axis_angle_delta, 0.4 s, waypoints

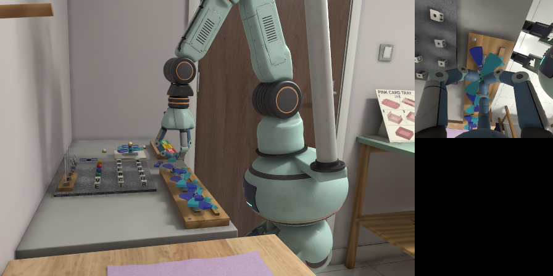R 273 74 65, 0 0 -100, -98 21 0, 7, tips 0 -19 132, 7 5 132, -7 4 132. Base. Camera 333 1022 314, -15 -97 -19, -99 14 4

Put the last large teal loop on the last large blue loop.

position: 0.0 0.1 -1.3; rotation: -0.02 -0.27 -0.96 1.9; gripper: 0.0; thumb: 0.0 0.2 -0.1; index: -0.2 -0.2 -0.1; middle: 0.2 -0.1 -0.1
base: 0.0 0.0 0.0
